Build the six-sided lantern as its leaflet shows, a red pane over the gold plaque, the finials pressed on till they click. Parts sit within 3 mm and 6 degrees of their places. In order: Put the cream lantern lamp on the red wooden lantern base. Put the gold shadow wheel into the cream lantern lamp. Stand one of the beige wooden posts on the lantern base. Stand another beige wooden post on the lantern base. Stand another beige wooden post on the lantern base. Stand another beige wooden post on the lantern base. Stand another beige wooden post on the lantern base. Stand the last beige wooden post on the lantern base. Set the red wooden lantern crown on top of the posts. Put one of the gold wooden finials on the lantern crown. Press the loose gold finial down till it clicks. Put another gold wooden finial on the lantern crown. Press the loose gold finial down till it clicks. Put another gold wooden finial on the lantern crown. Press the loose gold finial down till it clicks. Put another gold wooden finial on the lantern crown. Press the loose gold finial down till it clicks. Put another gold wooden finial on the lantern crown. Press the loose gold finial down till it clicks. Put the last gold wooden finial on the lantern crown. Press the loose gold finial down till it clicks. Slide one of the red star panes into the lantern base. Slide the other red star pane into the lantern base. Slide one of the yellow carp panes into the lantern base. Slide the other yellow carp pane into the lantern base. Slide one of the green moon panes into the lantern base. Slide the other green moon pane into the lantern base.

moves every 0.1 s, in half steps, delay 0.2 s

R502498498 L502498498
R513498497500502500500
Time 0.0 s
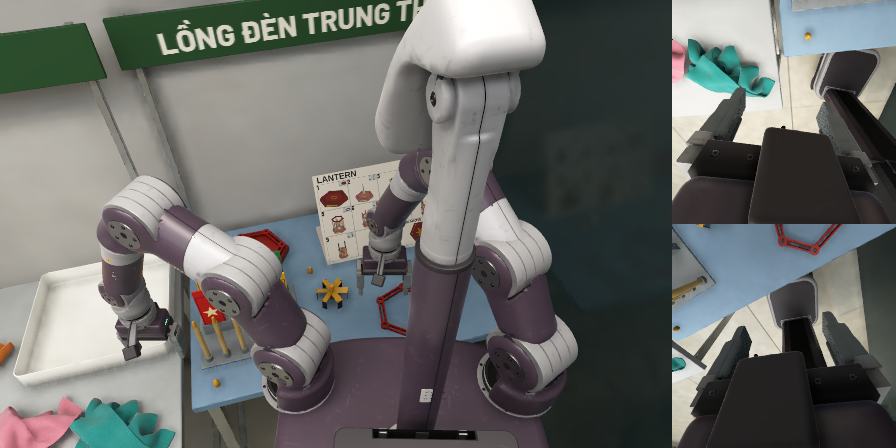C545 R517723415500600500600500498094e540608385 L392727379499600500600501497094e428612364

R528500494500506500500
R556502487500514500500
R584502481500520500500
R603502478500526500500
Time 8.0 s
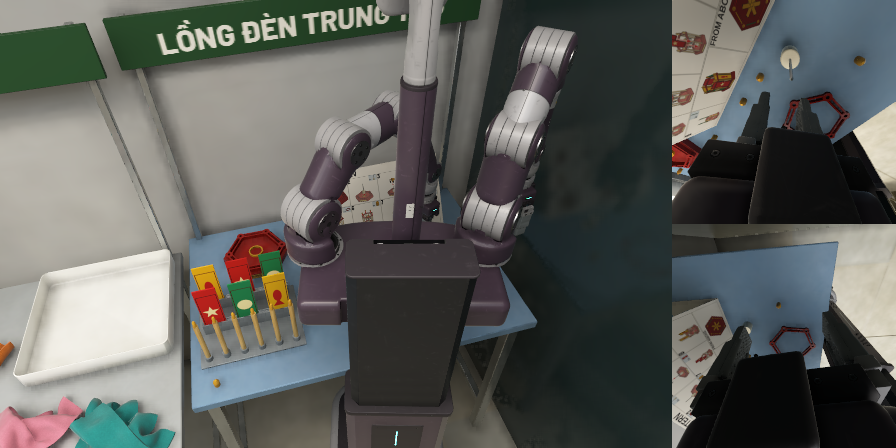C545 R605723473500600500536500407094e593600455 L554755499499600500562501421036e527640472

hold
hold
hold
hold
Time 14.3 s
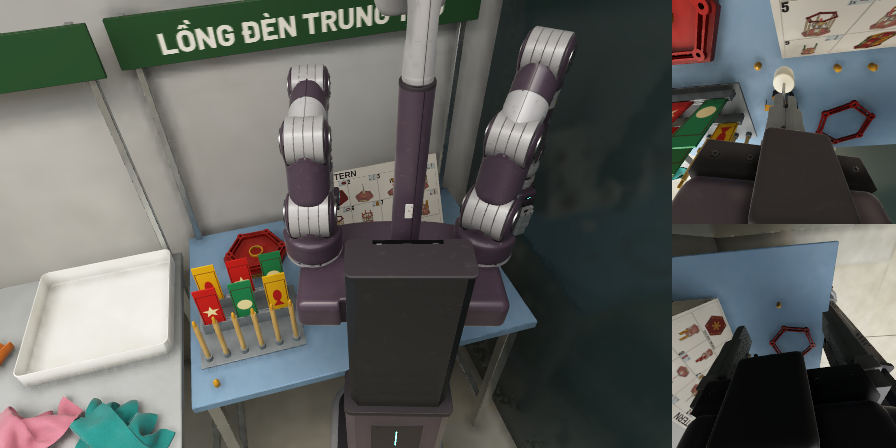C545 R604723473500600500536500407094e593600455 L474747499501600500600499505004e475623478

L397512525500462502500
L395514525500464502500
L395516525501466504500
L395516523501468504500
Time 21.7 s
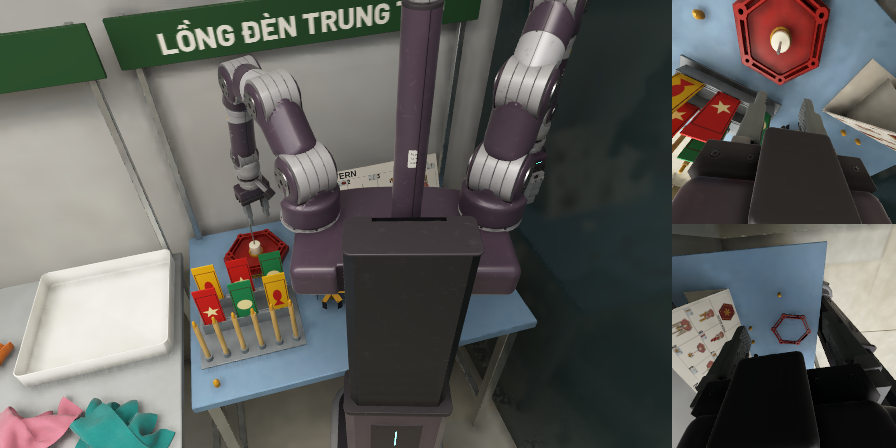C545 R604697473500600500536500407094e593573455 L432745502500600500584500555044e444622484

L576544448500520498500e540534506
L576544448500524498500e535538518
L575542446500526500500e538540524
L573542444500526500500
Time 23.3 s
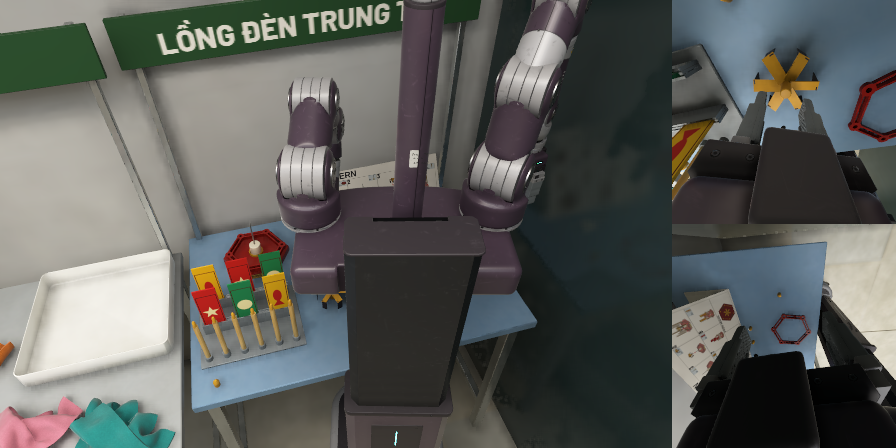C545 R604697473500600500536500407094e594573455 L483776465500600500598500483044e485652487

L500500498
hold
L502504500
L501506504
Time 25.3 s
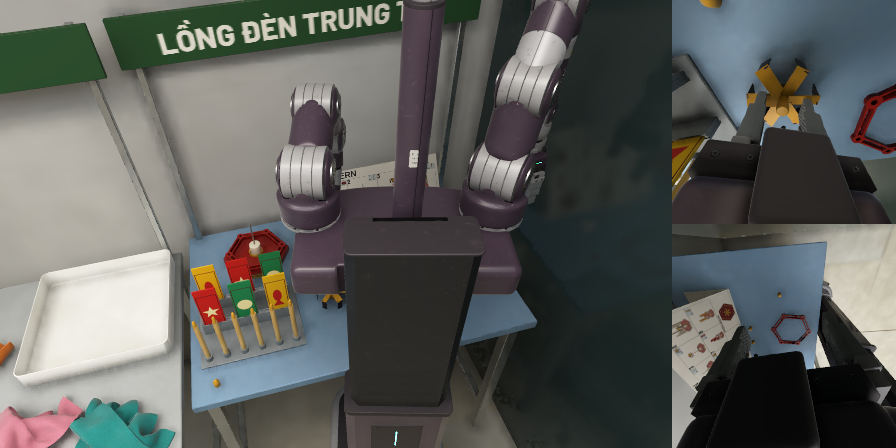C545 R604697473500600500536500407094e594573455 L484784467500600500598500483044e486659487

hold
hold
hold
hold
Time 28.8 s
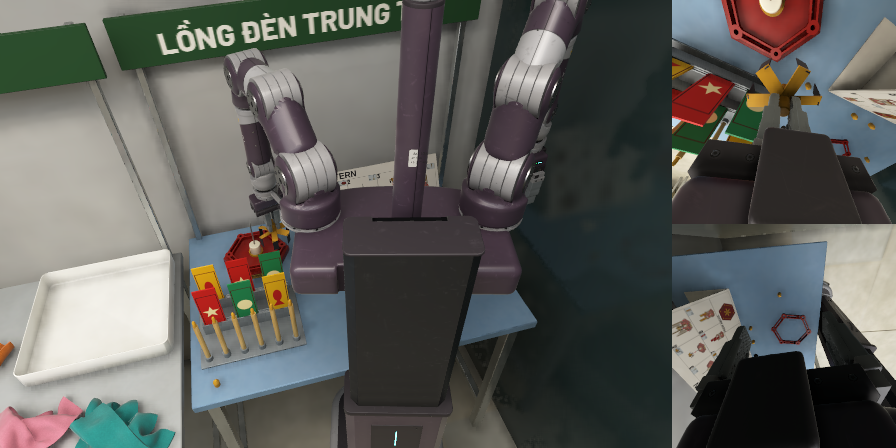C545 R604696473500600500536500407094e593573455 L436742497500600500585500553014e442616485

L432490553500490502500
L448498542502492502500
L468502526
L483502511
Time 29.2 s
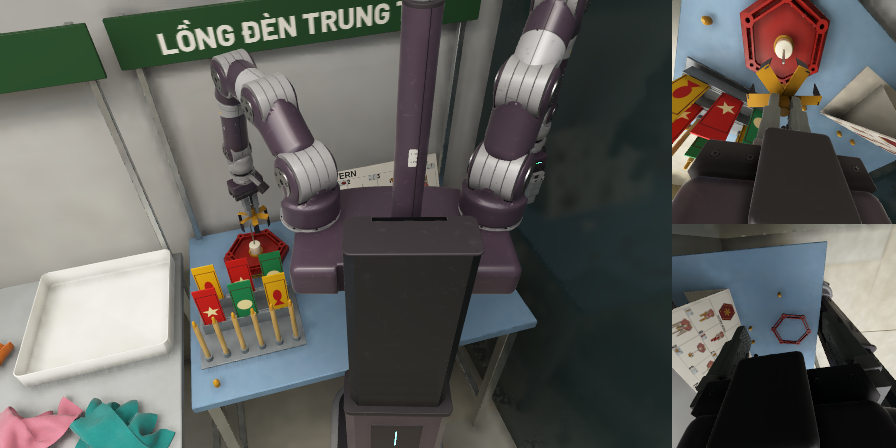C545 R604696473500600500536500407094e593573455 L420739509500600500579500561014e437619485

hold
L500498498500498500500
hold
hold
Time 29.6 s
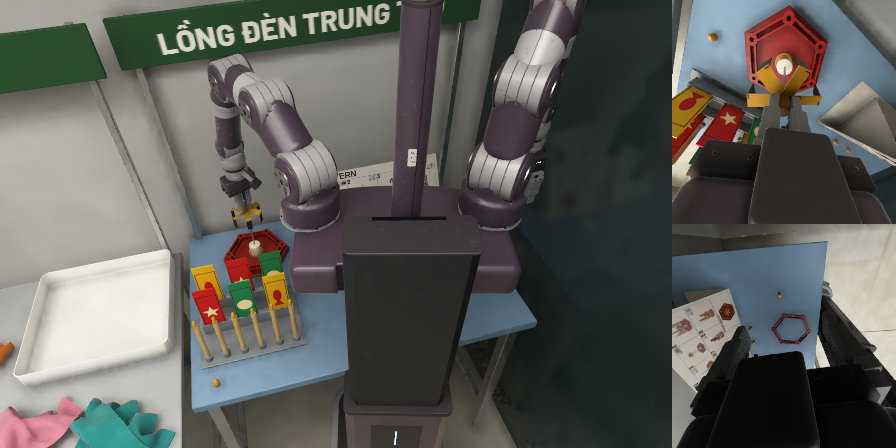C545 R604696473500600500536500407094e593573455 L416740512500600501579500562014e436620485

L502500498
L502504498
L503508496
L503508496
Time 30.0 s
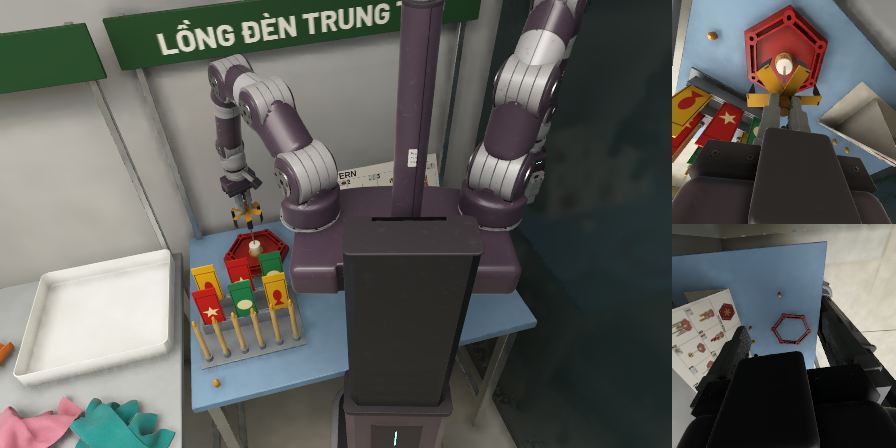C545 R604696473500600500536500407094e593573455 L417740512500600500578500562014e436621486

L503508496
L502508498
L502508498
L502508498
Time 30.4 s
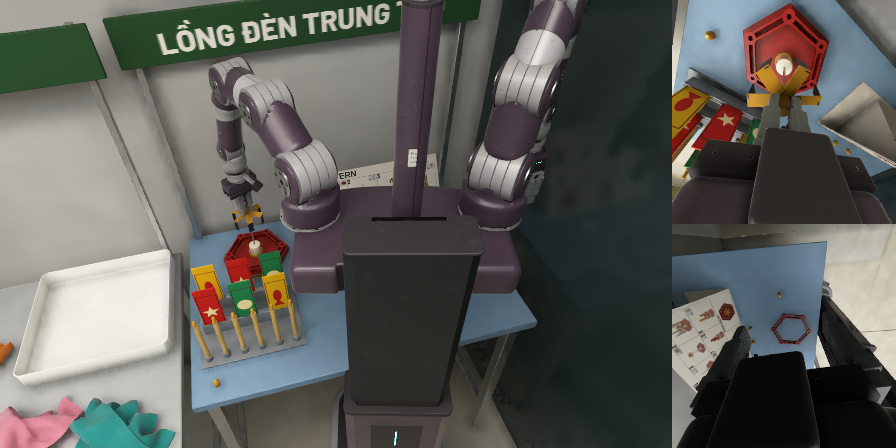C545 R604696473500600500536500407094e593573455 L417742511500600500578500562014e436622486

L500510498
L500508498
L500508498
L500508498
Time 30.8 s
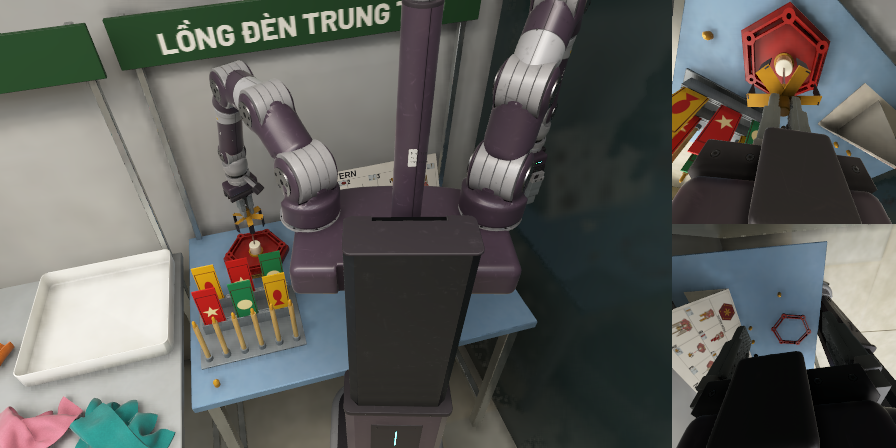C545 R604696473500600500536500407094e593573455 L417745512500600500578500562014e435624487

L500508498
L500508498
L500508498
L500508498
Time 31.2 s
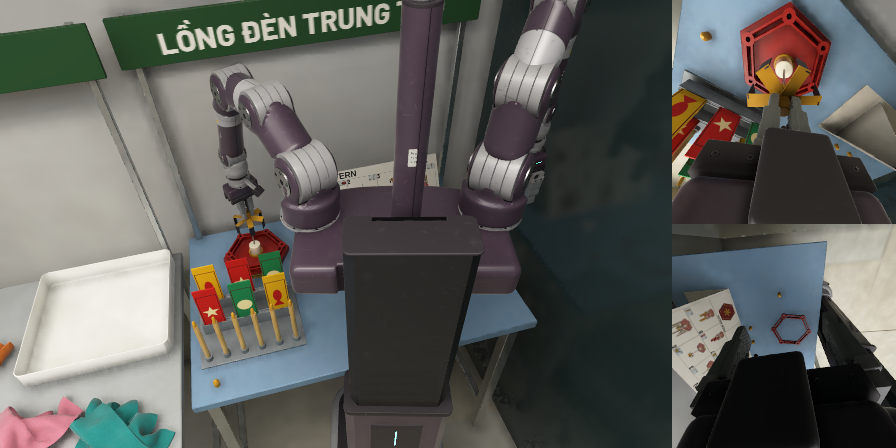C545 R604696473500600500536500407094e593573455 L417747512500600500578500562014e435626487

L502510498
L502510498
L500508498
L500508498
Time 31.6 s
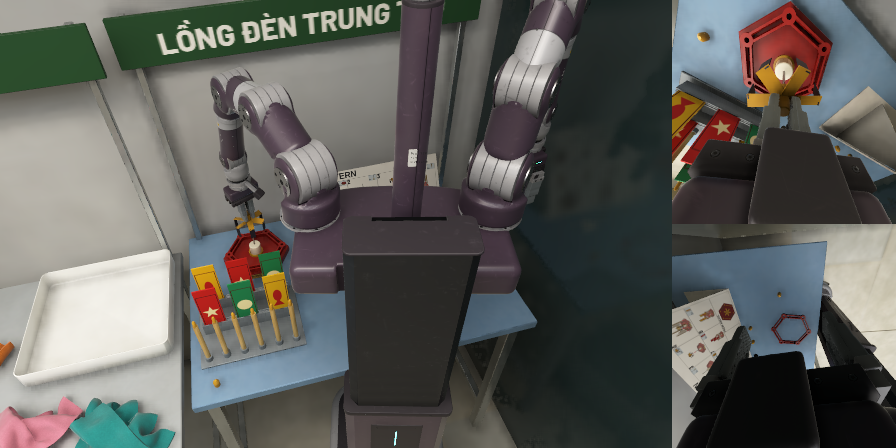C545 R604696473500600500536500407094e593573455 L417750512500600500578500562014e435629487

L501508496
L501508496
L500508498
L502508498
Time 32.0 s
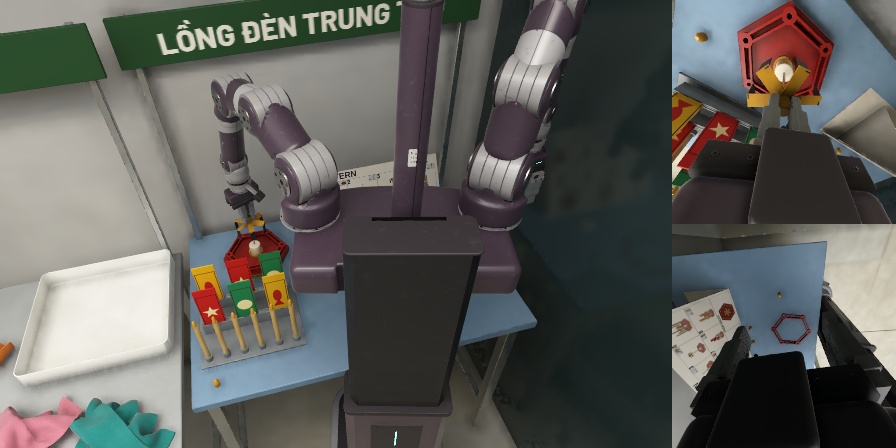C545 R604696473500600500536500407094e593573455 L417752511500600500578500562014e435631488

L502508498
L500508498
L500508498
L502498498
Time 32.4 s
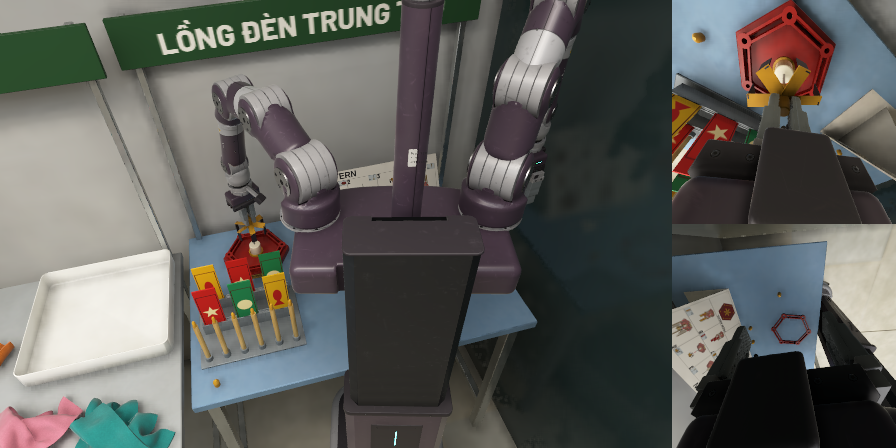C545 R604696473500600500536500407094e593573455 L417754512500600500578500562014e434633488

hold
hold
hold
L501498496
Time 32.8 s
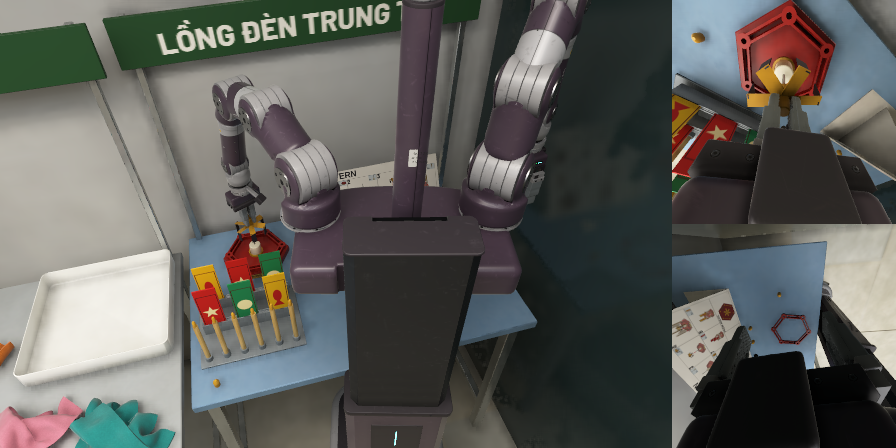C545 R604697473500600500536500407094e593573455 L417754512500600500578500562014e435633488

hold
L500498498500500500520
hold
hold
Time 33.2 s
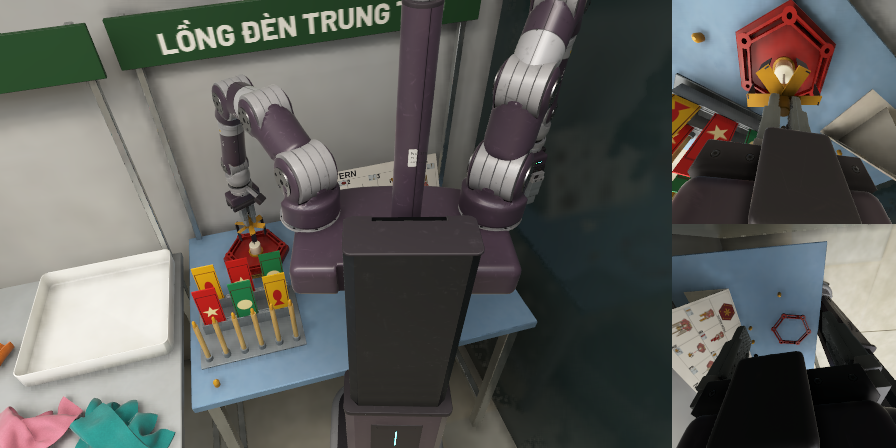C545 R604696473500600500536500407094e593573455 L417754511500600500578500562016e435633488

hold
hold
hold
hold
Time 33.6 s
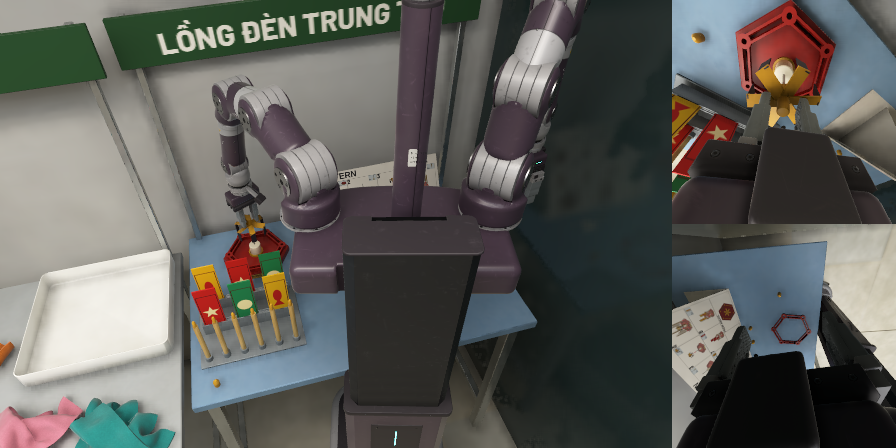C545 R604696473500600500536500407094e593573455 L417754512500600500578500562034e435633488

hold
L502498498
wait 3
L500482498
L501468496
L502464488
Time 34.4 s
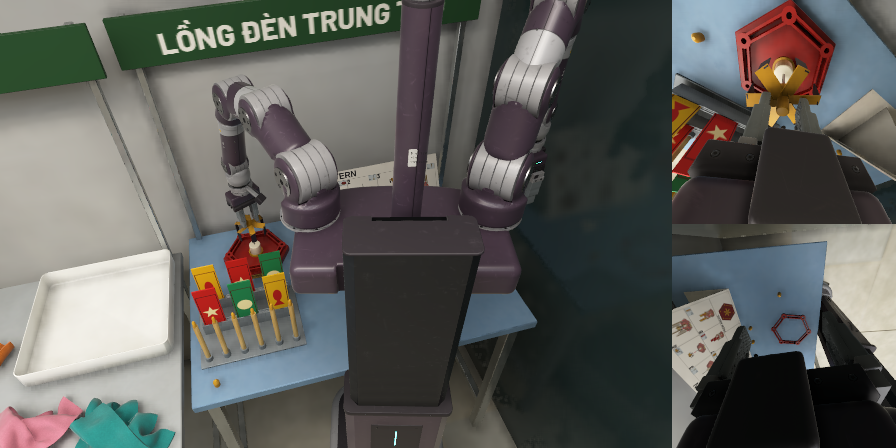C545 R604696473500600500536500407094e593573455 L417754511500600500578500562034e435632488

L503466478500498500500
L502470449500492500500
L503476419500486500500
L502480400500482500500
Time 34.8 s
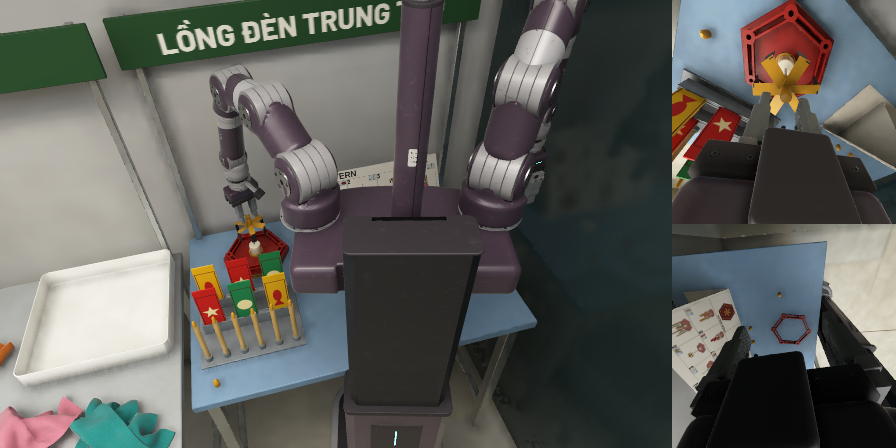C545 R604696473500600500536500407094e593573455 L417747509500600500578500563034e435626486

L504482393500480500500
L504484391498478500500
L506484391498474500500
Re500500498 L506486391498472500500e460478445
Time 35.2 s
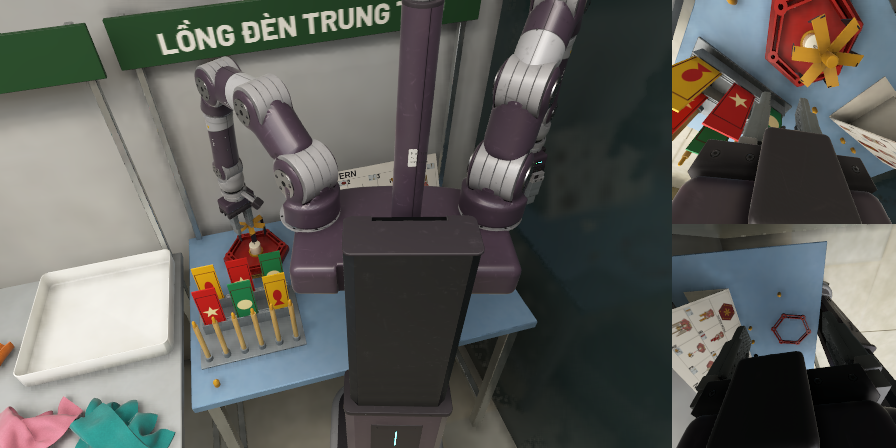C545 R604696473500600500536500407094e593573455 L418742487500600501568499573034e429616474

L506486391500470500500e458482436
Re502500500 L506488391500466500500e460488426
L508490391498462500500
L506494391498458500500
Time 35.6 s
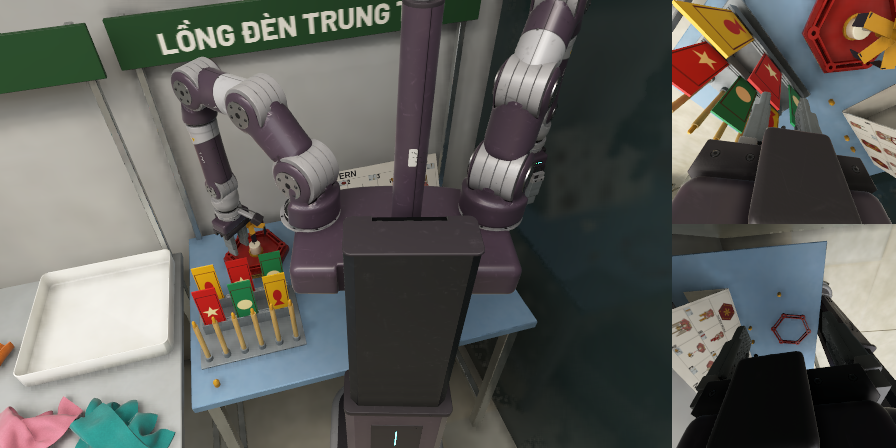C545 R604696473500600500536500407094e594573455 L419739463499600501550499586034e420612459

L506500391498456500500
L506508393498452500500
L507514397498452500500
L505518407498456502500
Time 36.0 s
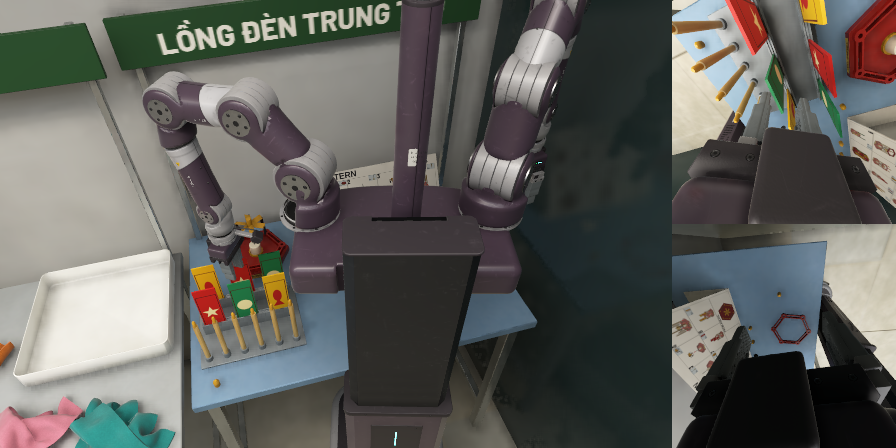C545 R604696473500600500536500407094e594573455 L420739440500600501521499598034e413613437

L504518423498462502500
L503516447498474500500
L502510470496484499500
L501504486
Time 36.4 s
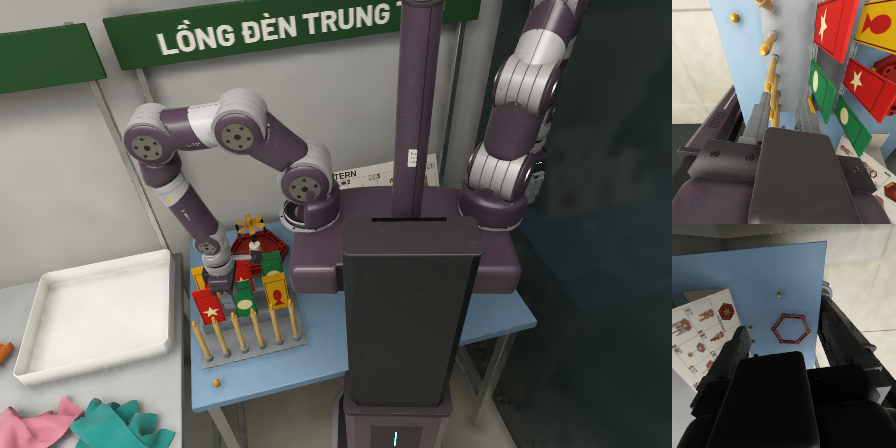C545 R604696472500600500536500407094e594573455 L421743421500600501491499600034e412617418

hold
L500500500
hold
hold
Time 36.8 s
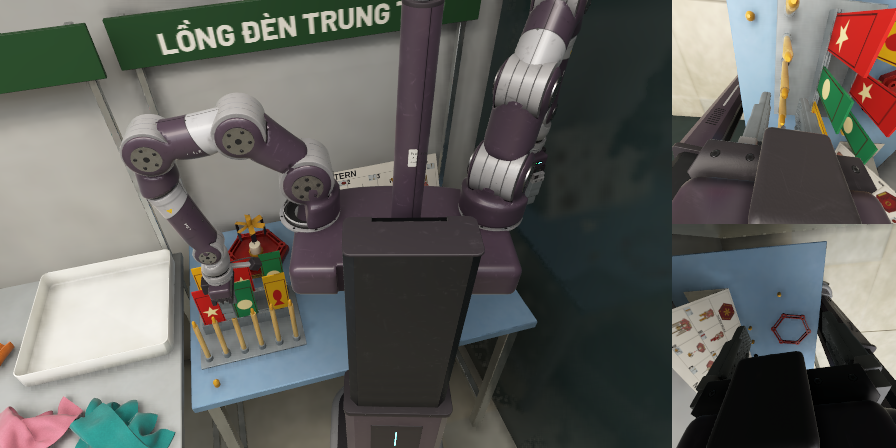C545 R604696473500600500536500407094e594573455 L421744418500600500486500599034e412617417

hold
hold
L500500502
hold
hold
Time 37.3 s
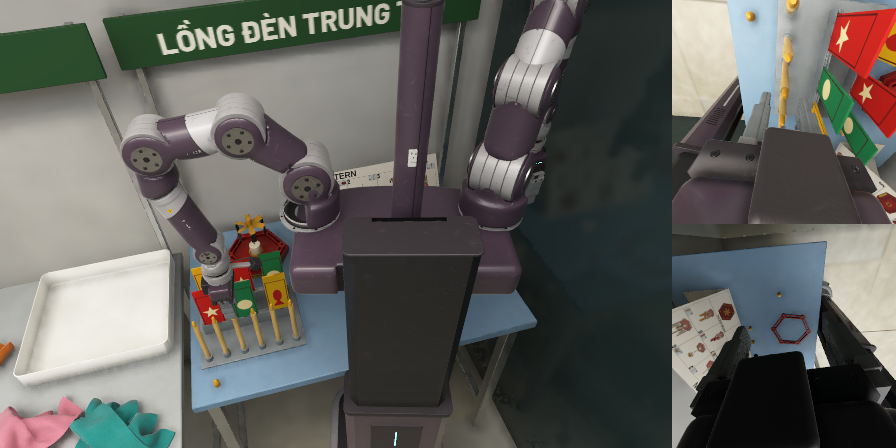C545 R604696473500600500536500407094e593573455 L421744418500600500486500599034e412617417

hold
L502510500
L502522500
L500536500
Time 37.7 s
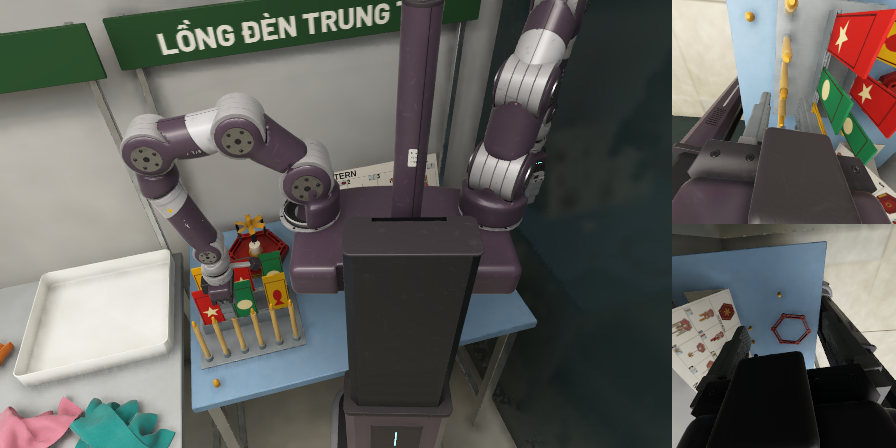C545 R604696473500600500536500407094e594573455 L421744418500600500486500599034e411619417

L500548502
L502552502
L500546500
L500532500
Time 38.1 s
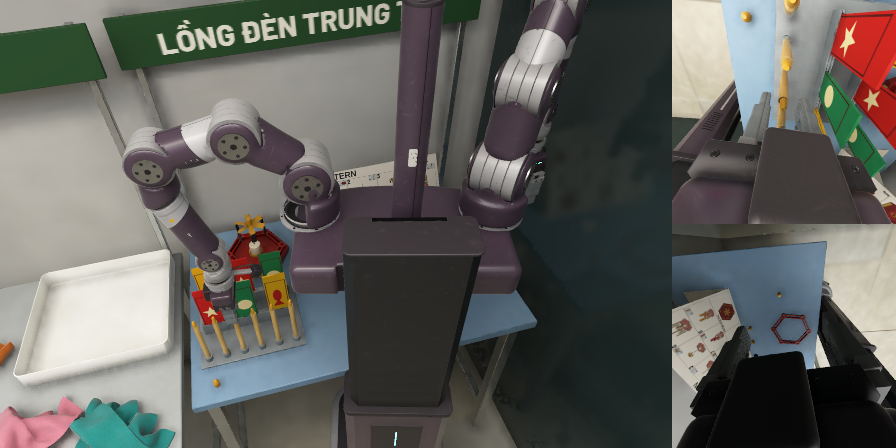C545 R604696473500600500536500407094e593573455 L421754418500600500486500599034e409629418

L500520500
hold
L502500500
L502498500502500500466
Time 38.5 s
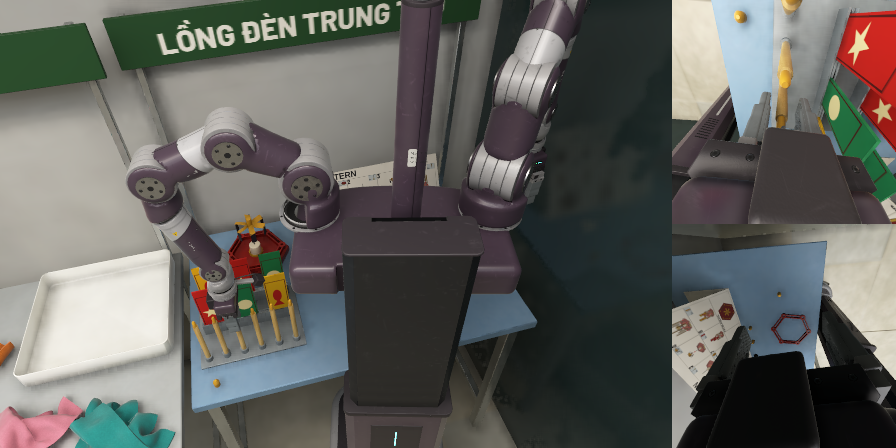C545 R604696473500600500536500407094e594573455 L420760418500600500486500599034e408634417

hold
hold
hold
hold
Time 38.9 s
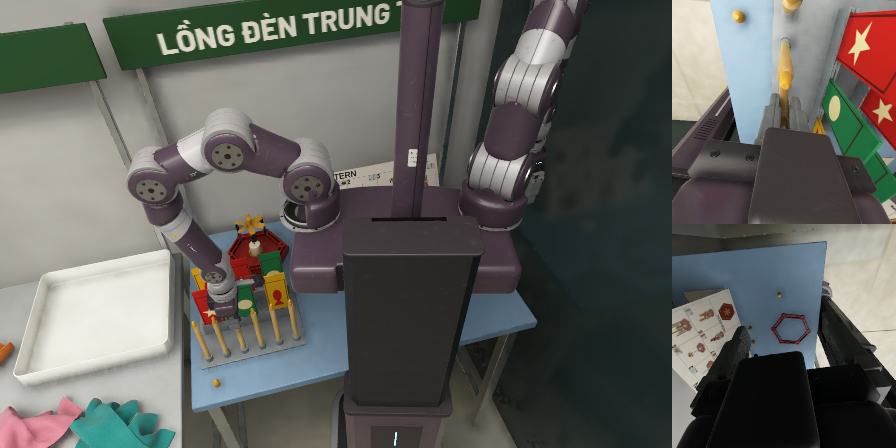C545 R604696473500600500536500407094e593573455 L420760418500600500486500599013e408634417

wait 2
L502484500
L502464500
L502434502
L501412504
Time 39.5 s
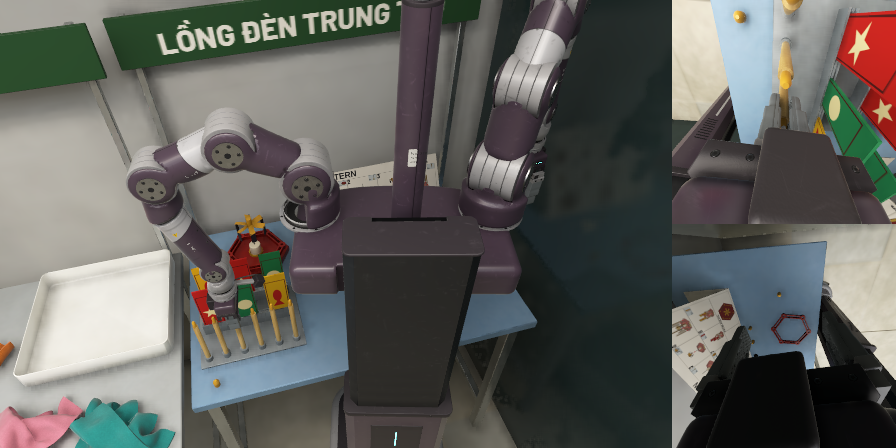C545 R604696473500600500536500407094e593573455 L420758418500600500486500599013e409631417

L505400507500504500500
L507396514500506500500
L508396522500510500500
L510400531500516498500
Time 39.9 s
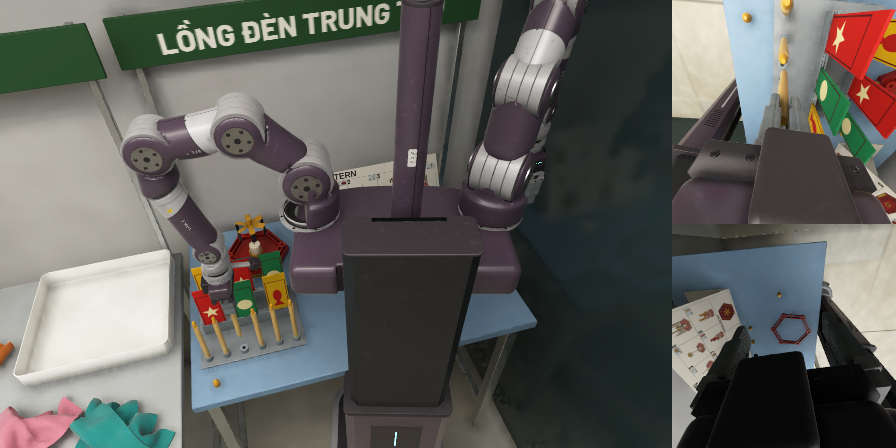C545 R604696473500600500536500407094e593573455 L420742419499600500487500599013e413615418

L514406542500522498500
L515414554500528498500
L518428571500538498500
L519444584500546498500e566450565
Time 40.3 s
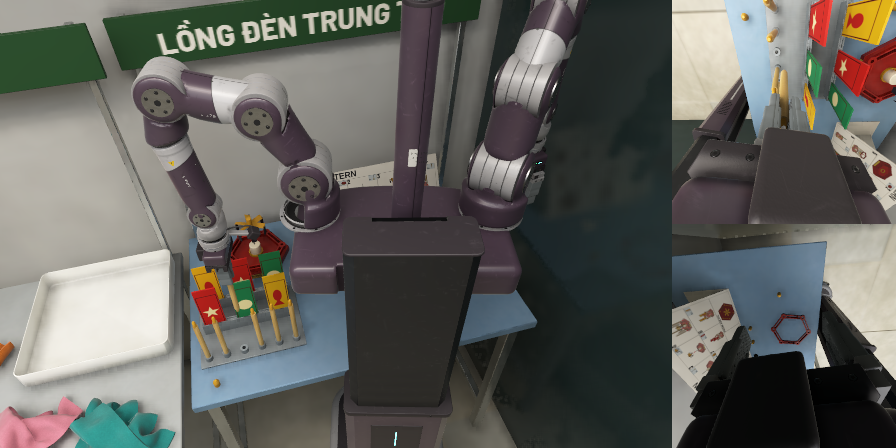C545 R604696473500600500536500407094e593573455 L423717428499600500501500600013e428588429

L516460591500548498500e559470561
Re502498502 L513472597500550498500e543482560
L503482605502548498500
L492492607502542498500
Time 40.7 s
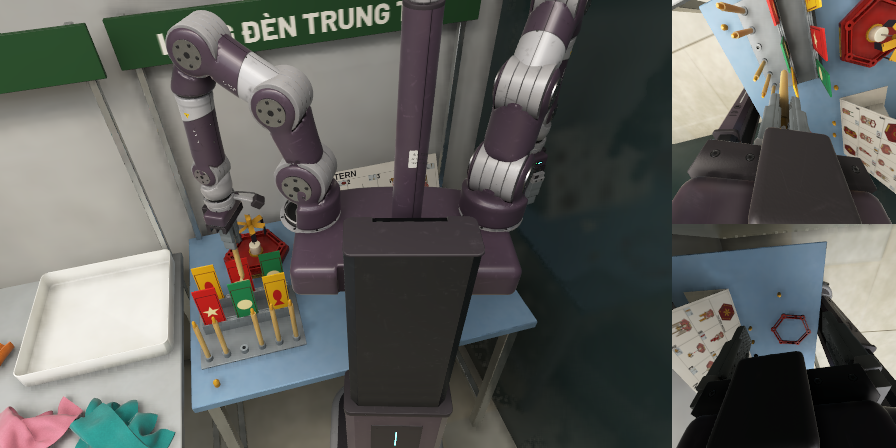C545 R604697473500600500536500407094e593573454 L426707444499600500530501596013e439581440

L488502608502536498500
L484508607502532500500
L482512605502528500500
L482512605504526499500
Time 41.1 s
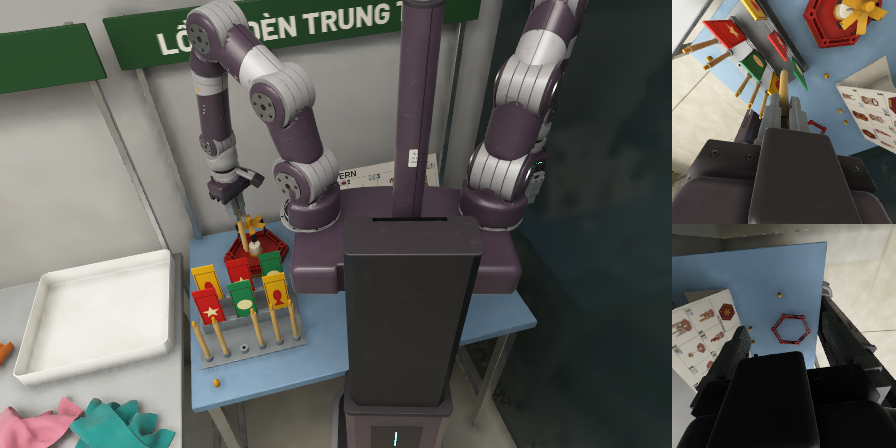C545 R604696473500600500536500407094e593573455 L425705467500600499558501581013e444582453

L486510605504524499500
L490508608502522500500
L496504607502520500500
L500502606502520500500
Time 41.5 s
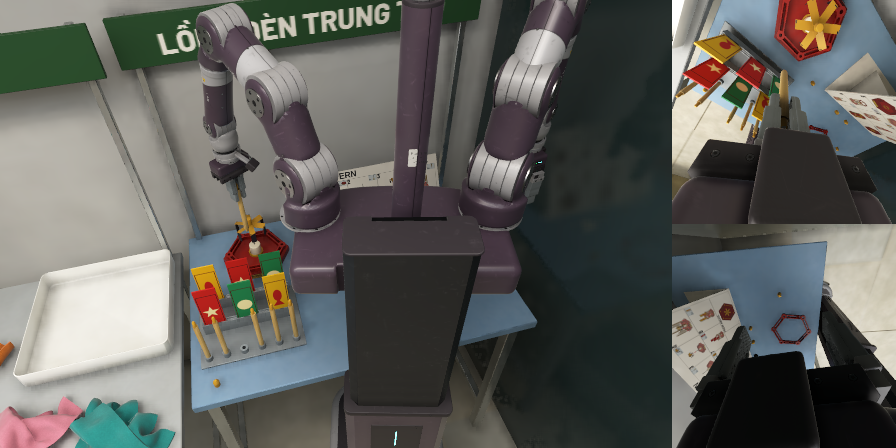C545 R604696473500600500536500407094e594573455 L421707492500600499574500567013e443590469

L505502605502518500500
L509510604502518500500
L510536592504516499500
L509564575504512499500
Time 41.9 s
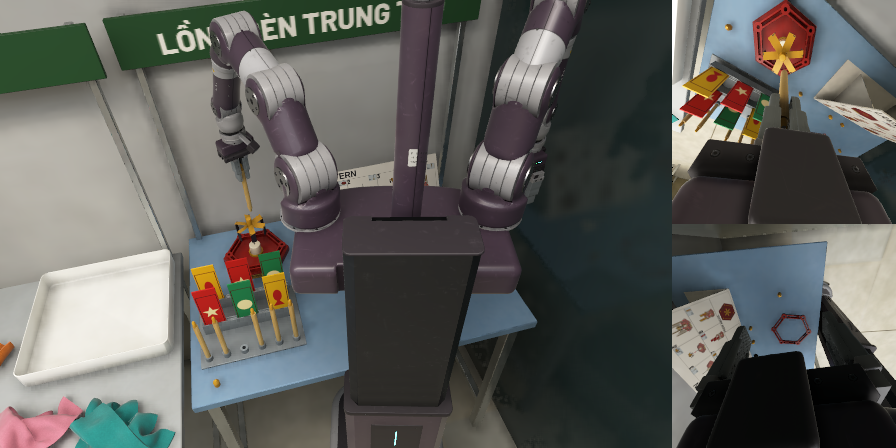C545 R604696473500600500536500407094e594573455 L421708513500600499582501557013e445596478

L507586553502508500500
L505596536502506500500
L503602523
L503602515504502501500
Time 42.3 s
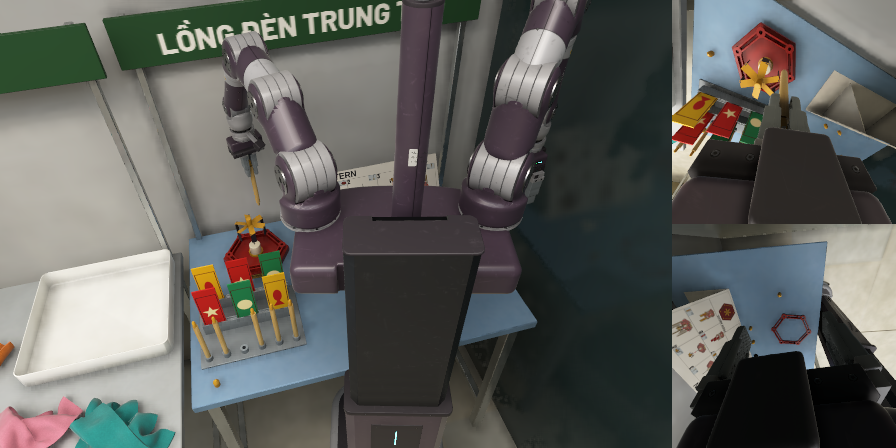C545 R604696473500600500536500407094e593573455 L423724530501600499587500549013e445616491

L503590507
L502574502
L500552498
L500534498
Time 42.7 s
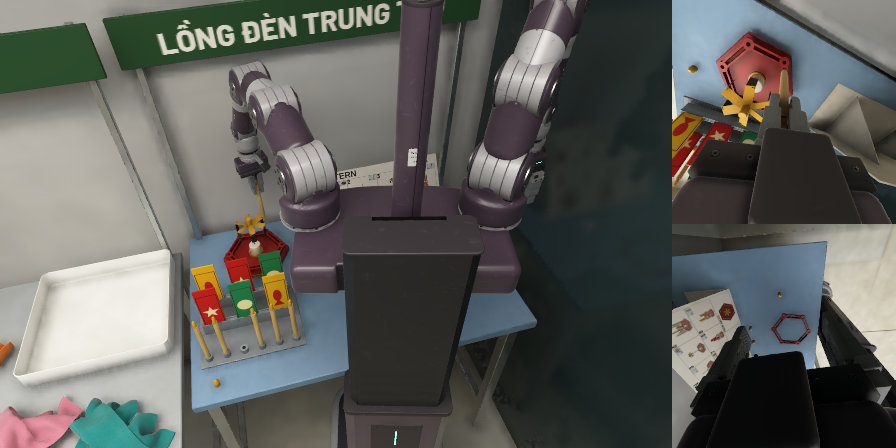C545 R604696473500600500536500407094e593573455 L423744534501600500588500548013e443634495

L500516498
hold
hold
hold
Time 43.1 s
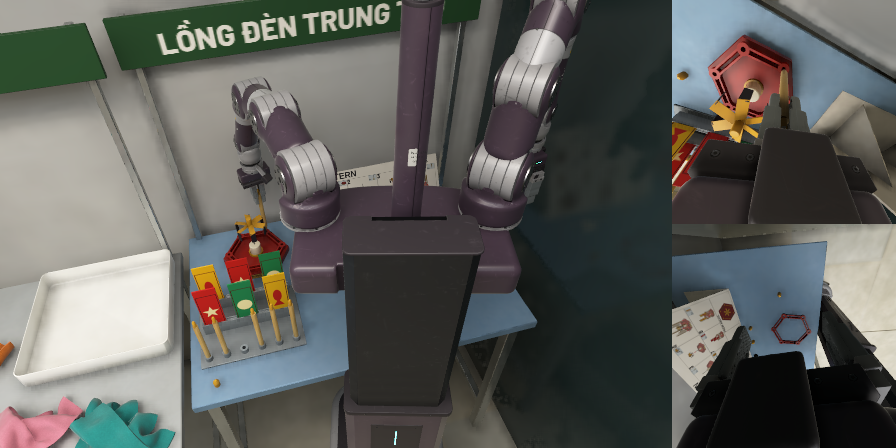C545 R604696473500600500536500407094e594573455 L423751534500600500588500548013e443638495

hold
hold
L503498496
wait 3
L500500498
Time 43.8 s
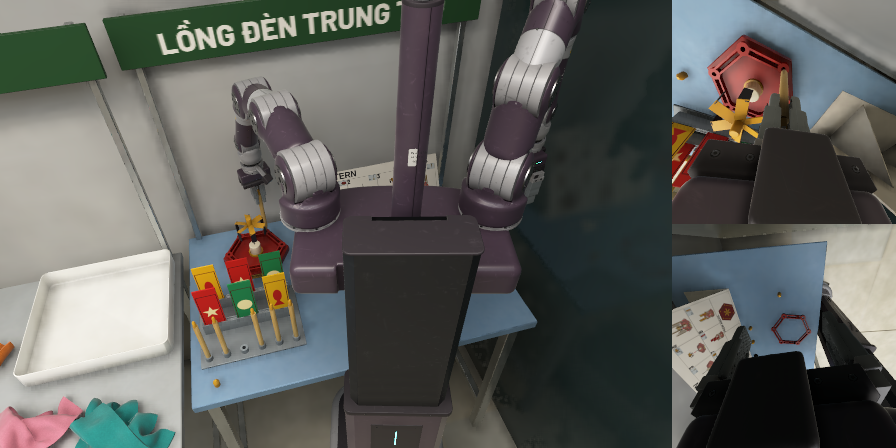C545 R604696473500600500536500407094e594573455 L424751533500600500588500548013e443638495

L498504498
L496506497
L498508498
L498508498
L500508498
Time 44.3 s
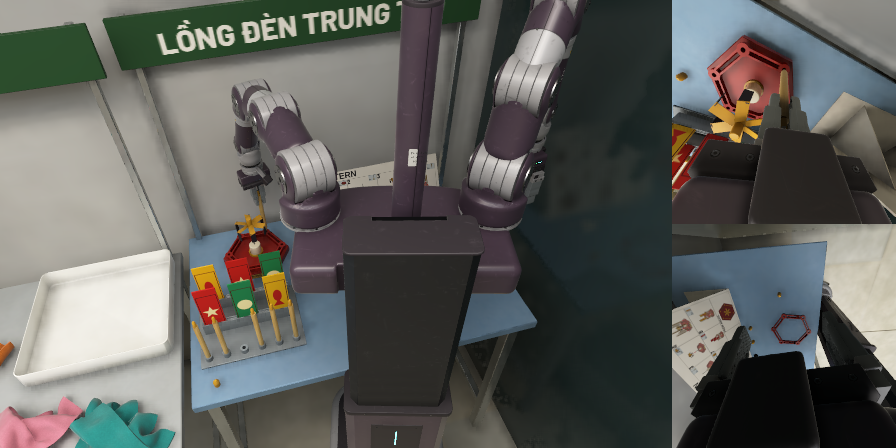C545 R604696473500600500536500407094e594573455 L423753533500600500588499548013e443640495

L500508498
L500508498
L500508498
L500508498
